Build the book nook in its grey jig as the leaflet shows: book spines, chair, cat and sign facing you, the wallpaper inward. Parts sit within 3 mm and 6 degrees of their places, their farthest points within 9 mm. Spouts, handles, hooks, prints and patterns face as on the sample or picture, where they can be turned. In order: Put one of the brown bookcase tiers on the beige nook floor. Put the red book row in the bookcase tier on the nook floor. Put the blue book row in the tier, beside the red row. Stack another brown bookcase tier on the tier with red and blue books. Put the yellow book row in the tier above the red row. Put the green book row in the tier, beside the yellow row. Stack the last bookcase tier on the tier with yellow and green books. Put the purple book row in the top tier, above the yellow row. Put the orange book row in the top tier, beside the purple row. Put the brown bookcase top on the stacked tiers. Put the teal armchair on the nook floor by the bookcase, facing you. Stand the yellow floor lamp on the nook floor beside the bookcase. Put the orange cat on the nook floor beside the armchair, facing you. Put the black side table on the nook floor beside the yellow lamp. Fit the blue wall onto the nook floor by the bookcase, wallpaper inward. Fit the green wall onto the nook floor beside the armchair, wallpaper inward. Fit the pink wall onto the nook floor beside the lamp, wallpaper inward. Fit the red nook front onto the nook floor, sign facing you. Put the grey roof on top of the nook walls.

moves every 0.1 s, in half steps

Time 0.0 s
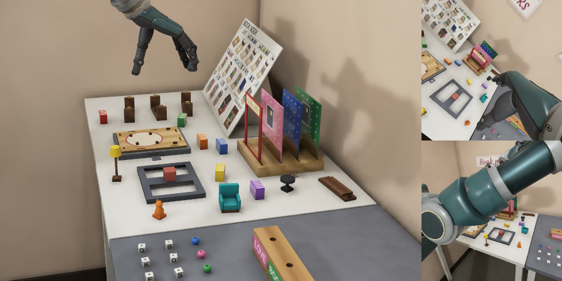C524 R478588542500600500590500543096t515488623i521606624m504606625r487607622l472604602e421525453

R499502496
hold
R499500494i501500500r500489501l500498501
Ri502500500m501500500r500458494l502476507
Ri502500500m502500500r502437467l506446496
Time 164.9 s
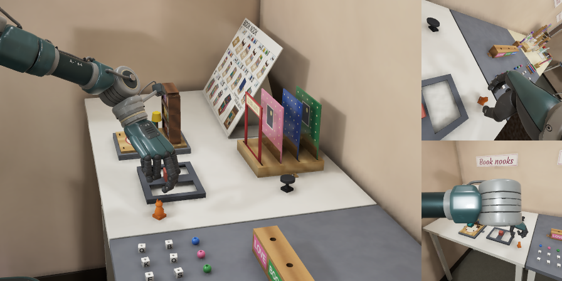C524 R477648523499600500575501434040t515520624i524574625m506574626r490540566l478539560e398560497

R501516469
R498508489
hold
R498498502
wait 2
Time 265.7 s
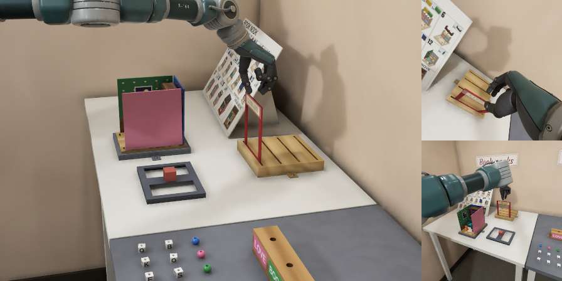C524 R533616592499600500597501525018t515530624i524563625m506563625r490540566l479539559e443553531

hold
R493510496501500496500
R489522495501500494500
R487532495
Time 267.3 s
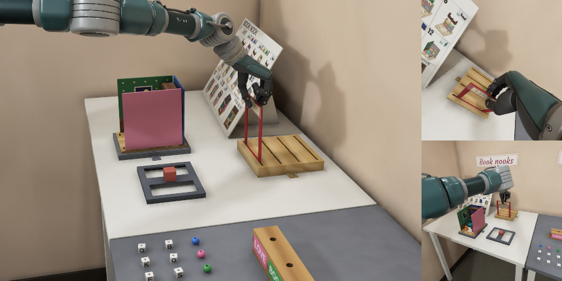C524 R532625592502600500597498525005t515536624i524557625m506555626r490540566l479539559e443557529

Rt500504500i500495500m500495500
Ri500495500m500498500
Rt500501500i500498500
Rt501507498i499498499m500496498r500500499
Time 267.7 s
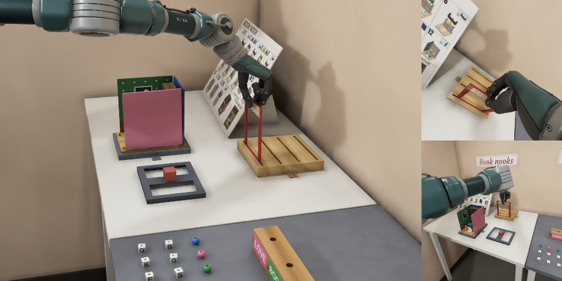C524 R532625592502600500597498525002t515537625i524553626m506554626r490540566l479539559e443557529

Rt501514495i498496497m500494496r500500497l500500498
Rt502517493i498494497m500492495l501500497
Rr500500497
Rt501515495i498493498m499491496r500500497l501501497
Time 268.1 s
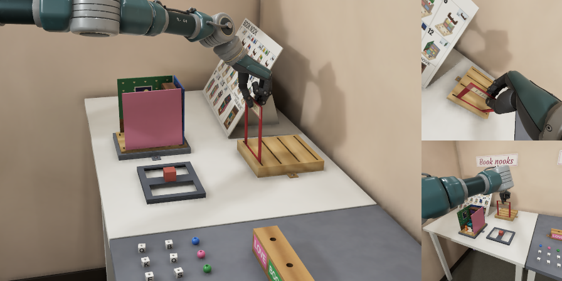C524 R532625592502600500597498525000t515539624i524554625m507553625r490540563l479539556e443557529

Rr500500497
Rr500500497l500500498
Rr500500497l500500498
R493496496
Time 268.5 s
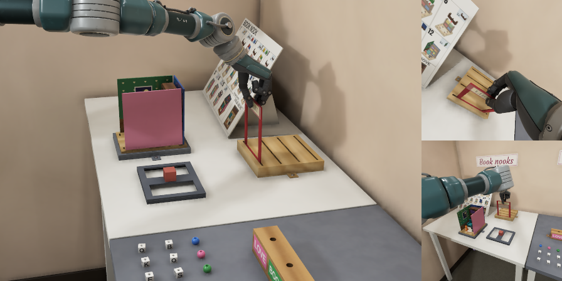C524 R532625592502600500597498525000t515539624i523553625m507553626r490540559l479540554e443557529

R495482497e501504531
R495468497r500501498l500501498e501496531
R490460498e502494527
R487462495e500490520
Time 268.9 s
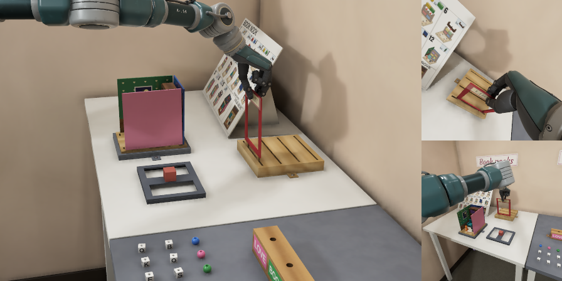C524 R531619592502600500597498526000t515539624i523553625m507553625r491541557l479541552e443553529

R474472490t502516494r499501499l500501499e499488506
R456480486
R430488483
R411490478r500502499
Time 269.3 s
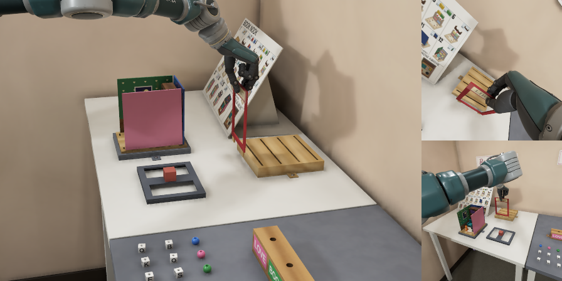C524 R523615590502600500597498525000t515539624i523554625m507553625r490541556l478541551e441546520

R399492476
R395492475e485478458
R393492475e484480462
R393494475e483484464
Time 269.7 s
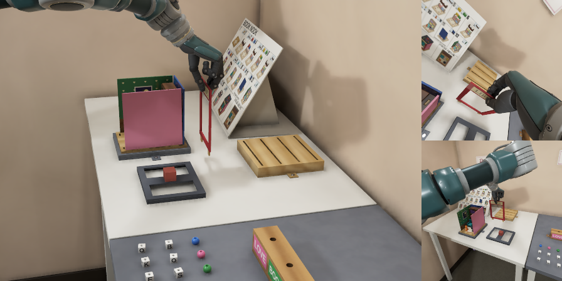C524 R499612585503600500597497525000t515539624i523554625m507553625r490543556l478541551e436540505

R393496473e483490466
R393498473e483492468
R396502471e484496470
R396504471e486500472
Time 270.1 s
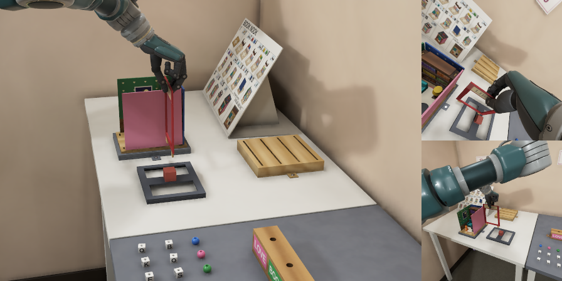C524 R476611579503600501597496525000t515539624i523554625m507553625r490543556l478541551e430537494

R393506473e488502479
R392506478e493502486
R394506489502500502500
R397508504e514500521
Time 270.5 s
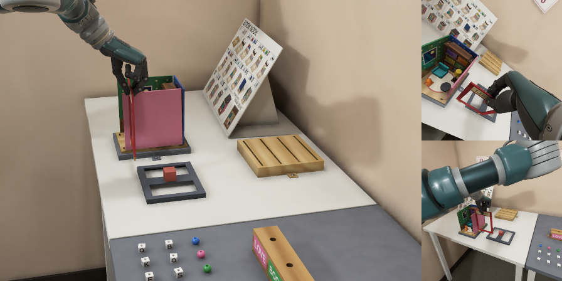C524 R454612576503600501597497525000t515539624i523554625m507553625r490543556l478541551e426538488

R406510527498500500500e536494559
R419510550495500495500e555496596
R435510572493500492500e563500633
R448510587494500490500e558502656
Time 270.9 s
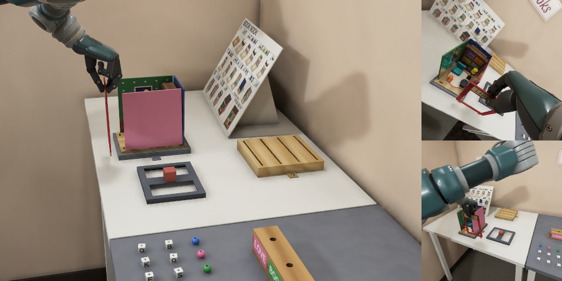C524 R438614589508600498597493525000t515539624i523554625m507553625r490543556l478541551e435537505

R460508598495500487500e546508664
R470508600495500487500e527514659
R478508591494500489500t501515494i499494497e510514639
R483508576496500489500e499514615
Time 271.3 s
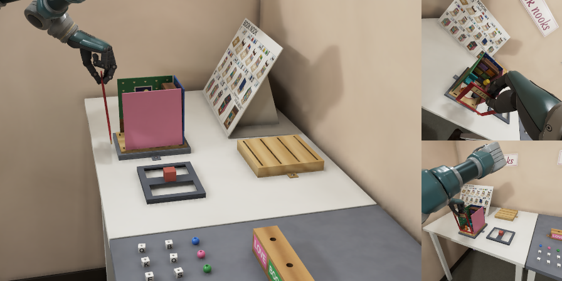C524 R433616610517598494596485525000t515539624i523554625m507553626r490543556l478541551e441538537

R489512549498500491500
R494516525
hold
R498504500
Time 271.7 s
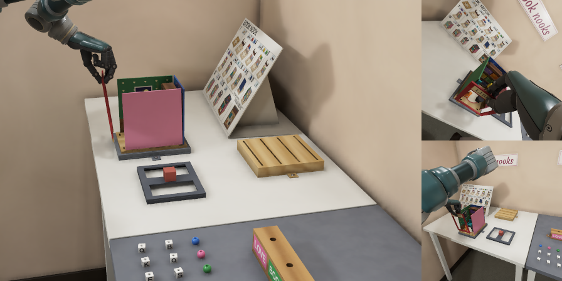C524 R433618615519598493595483525000t515539624i523554625m507553626r490543556l478541551e441540548

hold
hold
hold
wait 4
R499502494
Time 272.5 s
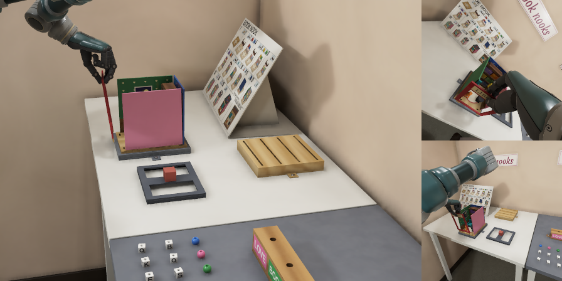C524 R432618615519598493595483525000t515539624i523554625m507553626r490543556l478541551e441540548

R500502492
R497502493
hold
hold
hold
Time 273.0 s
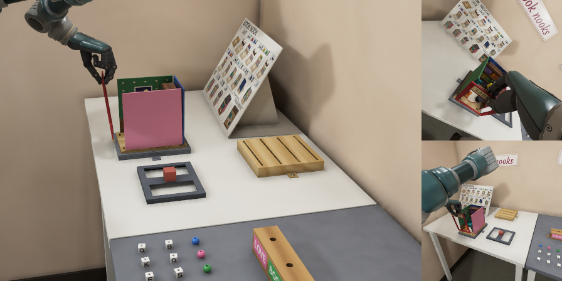C524 R433618615519598493595483525000t515539624i523554625m507553626r490543556l478541551e441540547

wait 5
R499504496500498498500
R501506496499496496500t500515495i499494498
R503508497499494494500
R506506499500494492500
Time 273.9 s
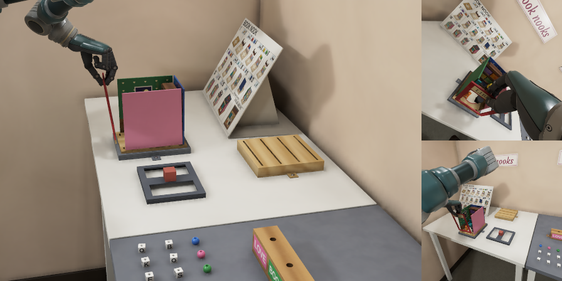C524 R433619614522597494594480528000t515539624i524554625m507553626r490543556l478541551e441540547

R504506499497494493500
R504506499499494494500
R502504498501496496500
R498502498500498498500
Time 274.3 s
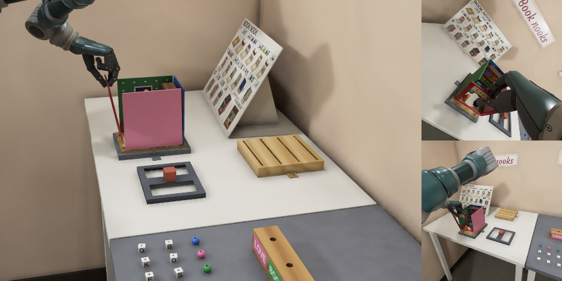C524 R435620615527596494592477532000t515540624i524554625m507553626r490543556l478541551e441540548

R497502497
hold
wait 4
R496502499
R496504499
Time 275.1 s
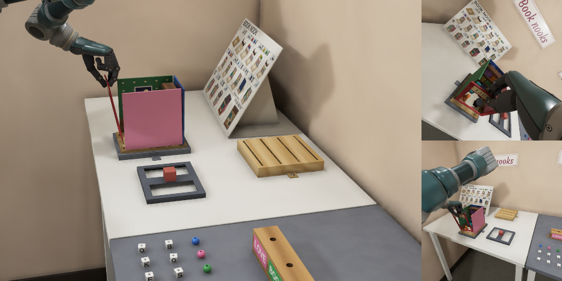C524 R435620615527596494592476532000t515540624i524554625m507553626r490543556l478541551e441541548

hold
R497504497
R497506497
R496504499
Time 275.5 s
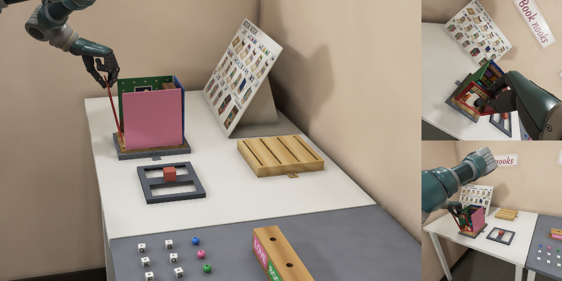C524 R435621615527596494592476532000t515540624i524554625m507553626r490543556l478541551e441541549

hold
R498502502
R498504502
hold
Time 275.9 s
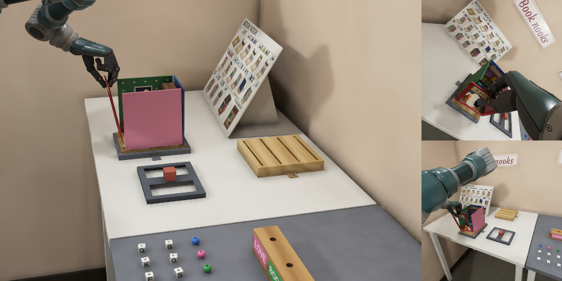C524 R435620616527596494592476532000t515540624i524554625m507553626r490543556l478541551e441541549

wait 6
R497504497502500500500
R497502497502502500500
R497502497502502500500
hold
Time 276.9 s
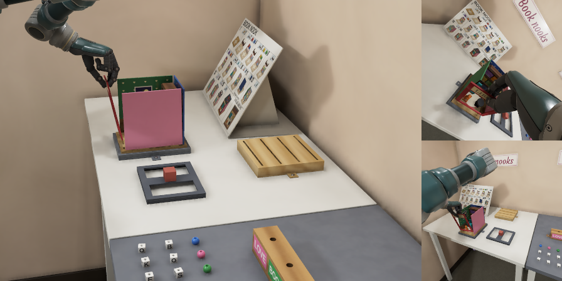C524 R435620616527596495592476531000t515540624i524554625m507553626r490543556l478541551e441542549

R500504492504500501500
R501506486506498501500
R506508483509498506500
R512508482510498508500e509522451
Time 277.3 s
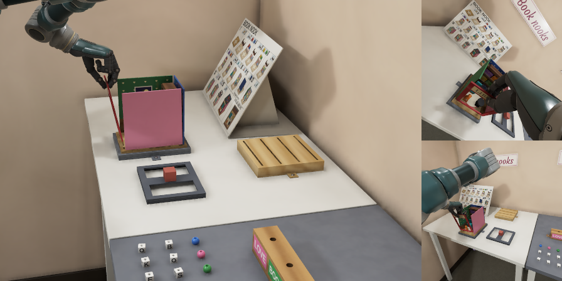C524 R435621614525597499592477531000t515540624i524554625m507553625r490543556l478541551e441542544

R519510480510498512500e511534433
R521510478509498514500
R523510487505500515500
R522508501500500516500
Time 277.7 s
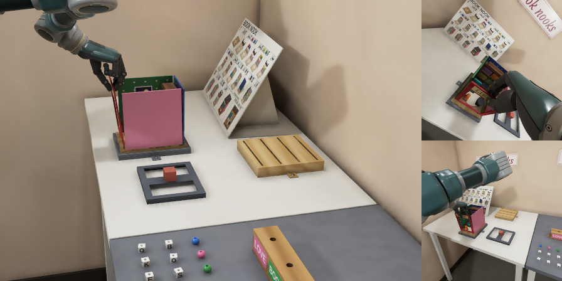C524 R440621611516599505594484530000t515540624i524554625m507553625r490543556l478541551e442546531

R520508504497500514500
R514508503497500512500
R506508501
hold
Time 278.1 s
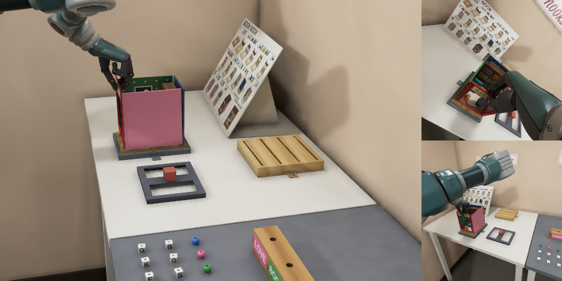C524 R443621612508600503595492530000t515540624i524554625m507553625r490543556l478541551e442545528

hold
hold
hold
R487508501497500495500
R476506507493500486500
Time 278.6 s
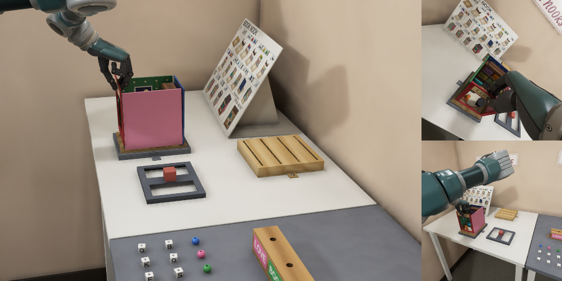C524 R442621612510599502595490530000t515540624i524554625m507553625r490543556l478541551e442545529

R464504513490500479500
R458504515491500477500e498502585
R465504511494500480500e494504576
R476504505495500487500
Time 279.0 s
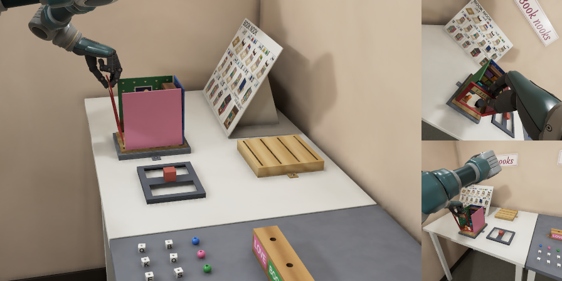C524 R436621616525597496592477531000t515539624i524554625m507553625r490543556l478541551e442544544

R485504501497500493500
hold
R496506499
hold
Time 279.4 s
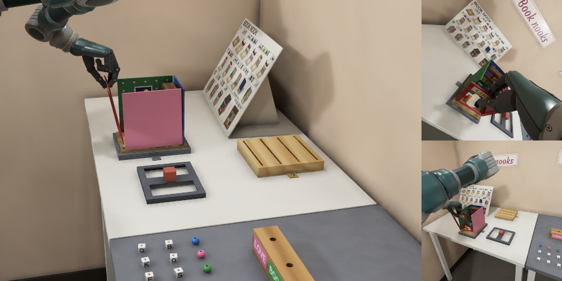C524 R435621616527596495592476531000t515539624i524554625m507553625r490543556l478541551e442545547

hold
R498506498t502515494
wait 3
R496504499500502500500
R496502499502502500500
hold
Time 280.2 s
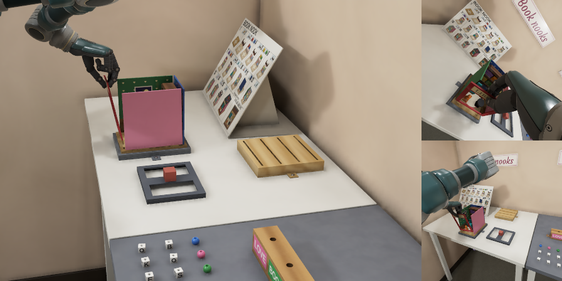C524 R435621616527596495592476531000t515539624i524554625m507553625r490543556l478541551e442545548

hold
R498504491504500501500
R501508488506500501500
R508508483507498506500
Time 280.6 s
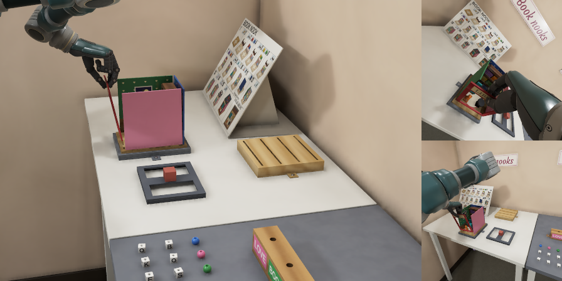C524 R435621615526596498592476530000t515539624i524554625m507553625r490543556l478541551e442545545

R513508480510498508500
R517506479512498511500
R521506480511498515500
R523504489505498515500
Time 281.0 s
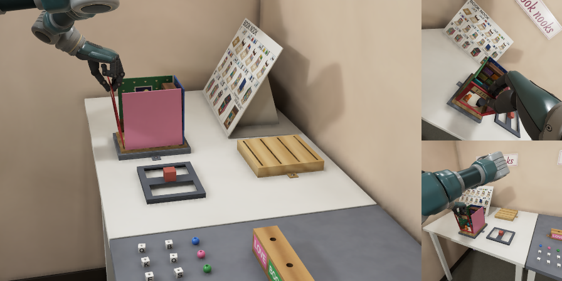C524 R438622612519598504593480530000t515539624i524554625m507553625r490543556l478541551e443546533

R523504499499500514500e498494483
R518502504497500514500e499492496
R514502503497500512500
R506502499
